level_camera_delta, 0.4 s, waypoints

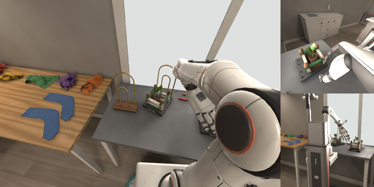R 367 517 390, 37 90 23, 40 7 -91, 111, tips 22 17 177, 30 102 178, 6 198 162, -23 190 154, -50 167 130. Base. Camera 689, 0 70 71, 100 0 0

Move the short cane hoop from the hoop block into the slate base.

R496508500500498501499t500500500i500499500m500499500r500499500 B500500500
